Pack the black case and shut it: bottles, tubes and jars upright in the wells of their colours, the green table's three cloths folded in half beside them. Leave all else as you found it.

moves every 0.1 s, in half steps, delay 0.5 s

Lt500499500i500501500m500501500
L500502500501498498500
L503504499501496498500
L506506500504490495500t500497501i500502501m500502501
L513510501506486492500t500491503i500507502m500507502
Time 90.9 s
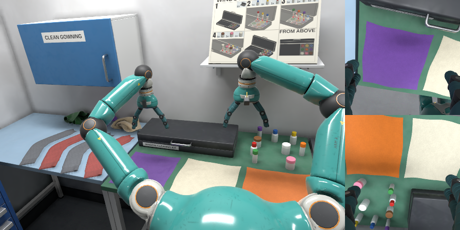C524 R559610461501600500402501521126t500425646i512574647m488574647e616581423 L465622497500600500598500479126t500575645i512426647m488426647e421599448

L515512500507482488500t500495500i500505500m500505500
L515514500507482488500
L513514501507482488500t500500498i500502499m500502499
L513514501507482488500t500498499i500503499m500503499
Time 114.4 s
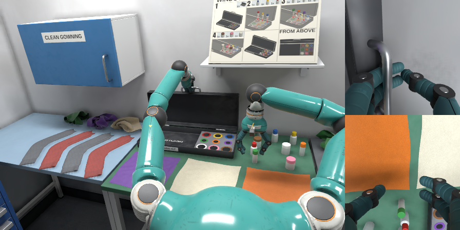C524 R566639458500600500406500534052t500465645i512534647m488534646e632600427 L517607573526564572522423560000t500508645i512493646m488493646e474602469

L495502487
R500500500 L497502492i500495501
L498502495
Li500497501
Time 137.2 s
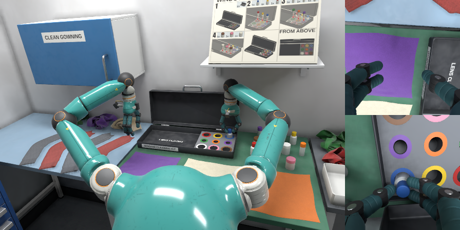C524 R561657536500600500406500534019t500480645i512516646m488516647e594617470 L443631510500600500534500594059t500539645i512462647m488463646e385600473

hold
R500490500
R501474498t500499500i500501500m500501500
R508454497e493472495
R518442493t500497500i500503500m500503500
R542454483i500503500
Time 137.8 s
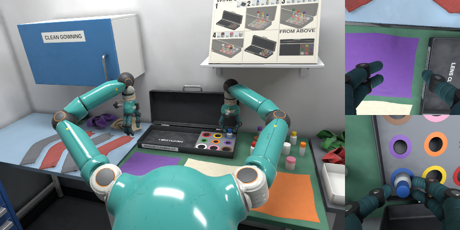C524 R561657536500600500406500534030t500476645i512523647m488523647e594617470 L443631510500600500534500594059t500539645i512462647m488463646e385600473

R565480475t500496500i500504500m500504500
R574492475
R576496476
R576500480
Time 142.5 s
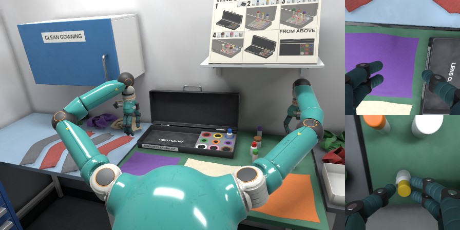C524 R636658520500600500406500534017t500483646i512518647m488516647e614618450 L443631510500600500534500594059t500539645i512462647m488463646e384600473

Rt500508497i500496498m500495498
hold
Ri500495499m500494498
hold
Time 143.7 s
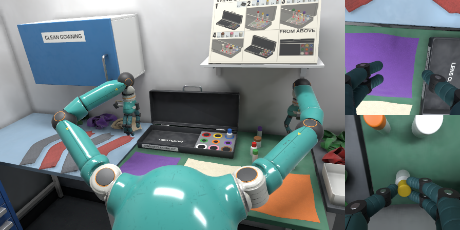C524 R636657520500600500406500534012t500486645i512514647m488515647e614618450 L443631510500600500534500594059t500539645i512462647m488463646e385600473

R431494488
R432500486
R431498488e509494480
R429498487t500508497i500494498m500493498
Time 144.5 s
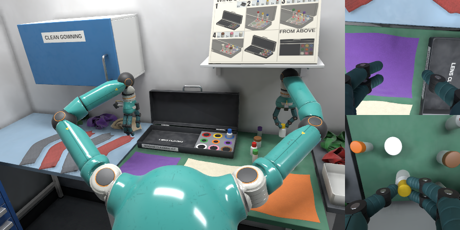C524 R619645517501600500406501534012t500486645i512514647m488515647e615614447 L443631510500600500534500594059t500539645i512462647m488463646e385600473

R430498501
R431498510
R431500519e476492531
R432500521e473490534
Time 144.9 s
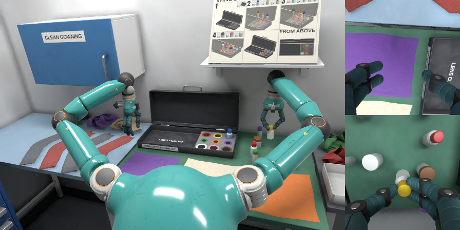C524 R603644514501600500406501534011t500486645i512514647m488514647e616613445 L443631510500600500534500594059t500539645i512462647m488463646e384600473

R432500521e470492535
R432500521
R434500522499500502500
R434498522
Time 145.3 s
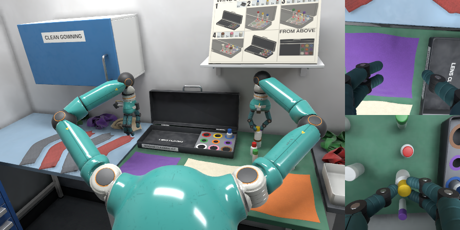C524 R586644514500600500406500534011t500486645i512514647m488514647e612612450 L443631510499600500534500594059t500539645i512462647m488463646e385600473

R432500521
R432500521
R435500525
R445500538e448490535
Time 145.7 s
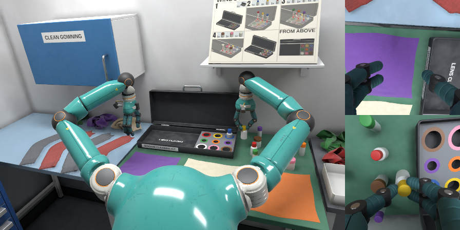C524 R571644519500600500406500534011t500486645i512514647m488514647e605611458 L443631510499600500534500594059t500539645i512462647m488463646e385600473

R457500551
R472500560
R486504564
R495516548t500509497i500493497m500492497
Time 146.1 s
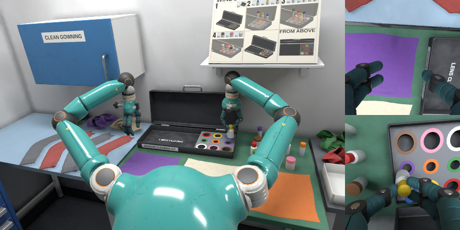C524 R557644523500600499406500534011t500486645i512514647m488514647e598610465 L443631510499600500534500594059t500539645i512462647m488463646e385600473

R497526527
R499524513
R500516504t500508497i500495498m500494498
R500508500t500506498i500496499m500495498
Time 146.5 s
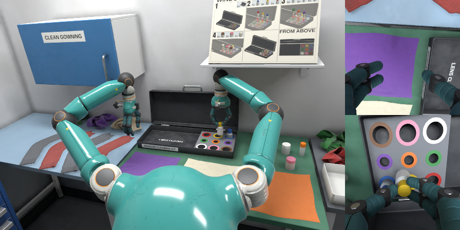C524 R547644533500600499406500534011t500486645i512514647m488514647e585609473 L443631510499600500534500594059t500539645i512462647m488463646e385600473

hold
hold
Ri500495498
hold
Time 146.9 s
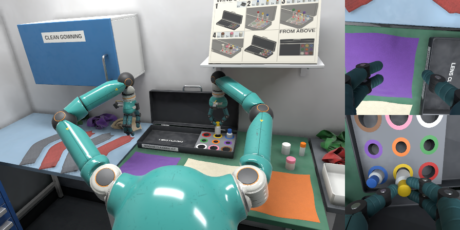C524 R546648541500600499406500534011t500486646i512514646m488514647e579611477 L443631510499600500534500594059t500539645i512462647m488463646e385600473

hold
R501502498
R501508498
R501514498
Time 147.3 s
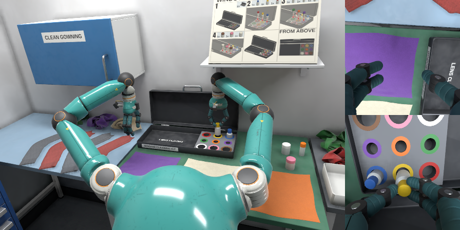C524 R546649541500600500406500534012t500486646i512514647m488514647e580612477 L443631510500600500534500594059t500539645i512462647m488463646e385600473

R500516500
R500516500
R500516500
R500516500
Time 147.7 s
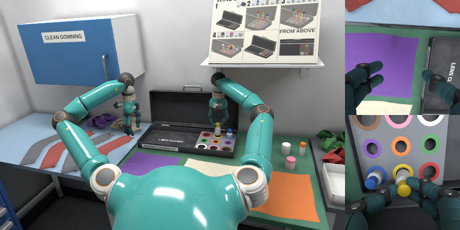C524 R546650541500600500406500534012t500485646i512514646m488514647e580612477 L443631510500600500534500594059t500539645i512462647m488463646e385600473

R500514500
R500512500
R500508500
R500506500
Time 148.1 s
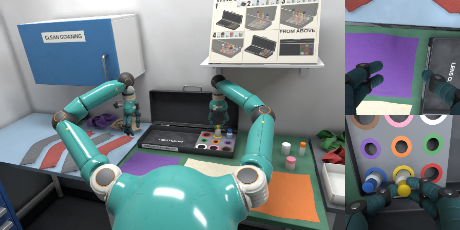C524 R547653540500600500406500534012t500485646i512514646m488514647e581614477 L443631510500600500534500594059t500539645i512462647m488463646e385600473

hold
hold
Rt500505498i500497499m500496499
Rt500502500i500499500m500499500
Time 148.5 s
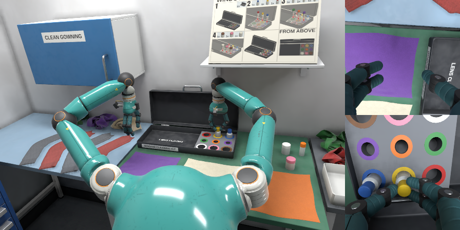C524 R547656540500600500406500534012t500485646i512514646m488514647e583616477 L443631510500600500534500594059t500539645i512462647m488463646e385600473

Rt500499500i500501500m500501500
Rt500498500i500502500m500502500
Rt500497500i500503500m500503500
Rt500496500i500504500m500504500
Rt500493500i500507500m500506500
Ri500505500
Rm500503500
hold
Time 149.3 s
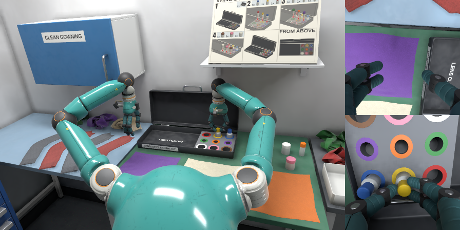C524 R547657540500600500406500534014t500484646i512515647m488516647e583616477 L443631510500600500534500594059t500539645i512462647m488463646e385600473

hold
hold
R500488500
R501474498
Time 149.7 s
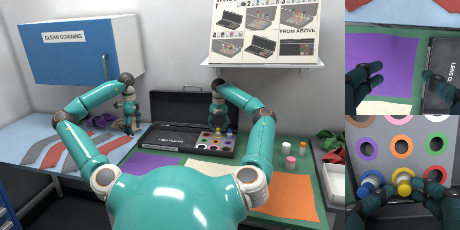C524 R547657540500600500406500534026t500478646i512521647m488521647e583616477 L443631510500600500534500594059t500539645i512462647m488463646e385600473

R506456492e500474489
R517446481i500501500m500501500
R535460463
R549486447t500498500i500502500m500502500
R555500441
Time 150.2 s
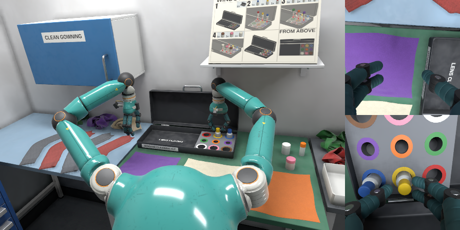C524 R547655540500600500406500534029t500476646i512522647m488522647e582615477 L443631510500600500534500594059t500539645i512462647m488463646e385600473

R554502440t500497500i500502500m500502500
R553502442
R553500442i500502500m500502500e558500444
R554502440e553494442
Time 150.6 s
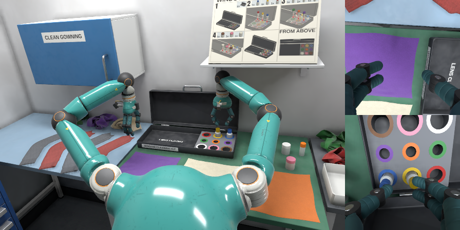C524 R552646534500600500406500534030t500476646i512523647m488523647e586610473 L443632510500600500534500594059t500539645i512462647m488463646e384600473

R554502440t500498500i500503500m500502500e549498440
R553502442e546508442
R552502444t500498499m500502499e542508442
R544504453
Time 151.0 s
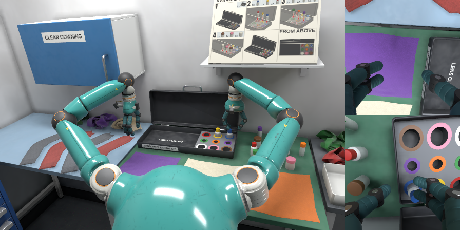C524 R564646521500600500406500534034t500473646i512525647m488525647e602612462 L443631510500600500534500594059t500539645i512462647m488463646e384600473

R533508464
R517512481m500501500
R505514493
hold
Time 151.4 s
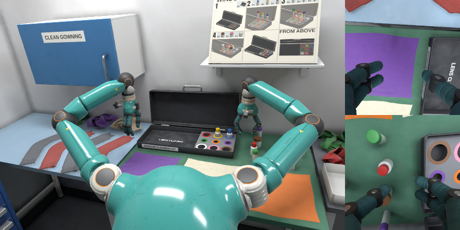C524 R578647507500600500406500534039t500471646i512528647m488527647e615612446 L443631510500600500534500594059t500539645i512462647m488463646e384600473

hold
hold
R502504501
R502510501i500499499
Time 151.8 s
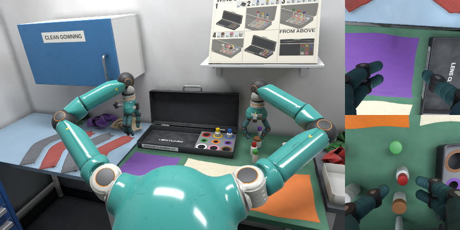C524 R582649502499600500406499534040t500471645i512528647m488528646e619613440 L443631510500600500534500594059t500539645i512462647m488463646e384600473

R500518500t500503500i500496499m500498500
R500526500501500498500i500497500m500497500
R502528501t500502500i500498500m500498500
R502526501t500505499i500496499m500496499
R500520500t500501500i500499500m500500501
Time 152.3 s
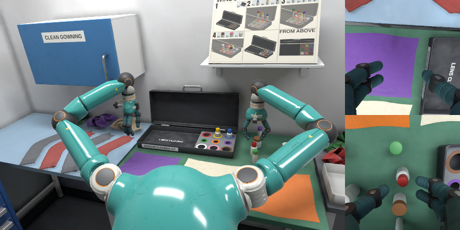C524 R582650502500600500406500534040t500471645i512528647m488528646e619614440 L443631510500600500534500594059t500539645i512462647m488463646e384600473

R500516500t500503500i500497500m500498500
R500510500t500501501i500500501m500498501
R500506500t500502500i500499500m500498500
Rt500499500m500499500
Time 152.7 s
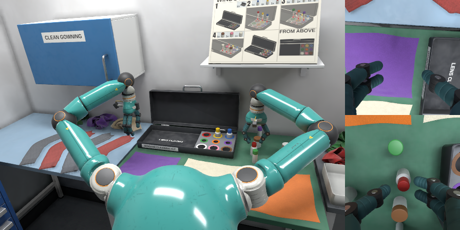C524 R582655502500600500406500534035t500473645i512525646m488526646e620615439 L443631510500600500534500594059t500539645i512462647m488463646e384600473

Rt500499500m500499500
hold
hold
Rt500504500i500496500m500495500
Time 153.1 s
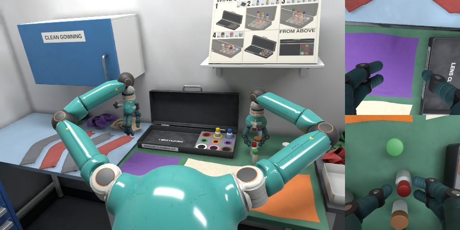C524 R583659502500600500406500534030t500476645i512523646m488524647e620616439 L443631510500600500534500594059t500539645i512462647m488463646e384600473

Rm500495500
Rt500504500i500496500m500495500
Rt500504500i500496500m500495500
Rt500504500i500496500m500495500
Rt500504500i500496500m500495500
Rt500504500i500496500m500494500
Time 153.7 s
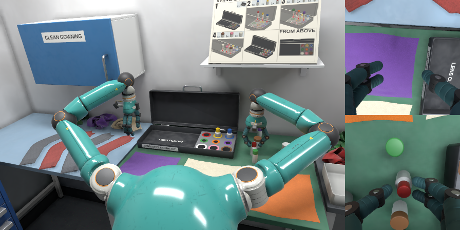C524 R583659502500600500406500534028t500476645i512522646m488522647e620616439 L443631510500600500534500594059t500539645i512462647m488463646e384600473

Rt500499500i500496500m500499499
Rt500499500i500496500m500500499
Rt500502499i500499500m500497499
Rt500507498i500499499m500495499
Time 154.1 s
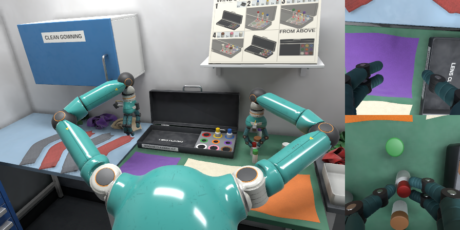C524 R583659502500600500406500534017t500482645i512517646m488516647e620616439 L443631510500600500534500594059t500539645i512462647m488463646e384600473

Rt500509498i500498499m500493499
Rm500494498
Rt500506498i500496499
hold
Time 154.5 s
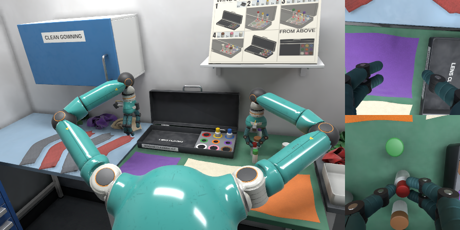C524 R583659502500600500406500534014t500482646i512513647m488514647e620616439 L443631510500600500534500594059t500539645i512462647m488463646e384600473

Ri500496498m500493497
hold
R500494500
R500484500
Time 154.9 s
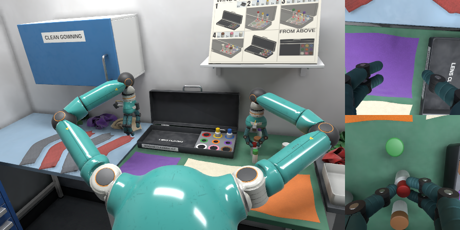C524 R583659502500600500406500534012t500484646i512513647m488513647e620616439 L443631510500600500534500594059t500539645i512462647m488463646e384600473

R500466500
R497446501
R486442507
R466454518e475478533
R450472526
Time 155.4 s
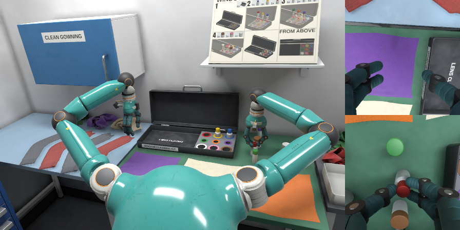C524 R583658502500600500406500534012t500484646i512513646m488513647e620616439 L443631510500600500534500594059t500539645i512462647m488463646e384600473

R439488531
R438498534
R438500534
R436498534
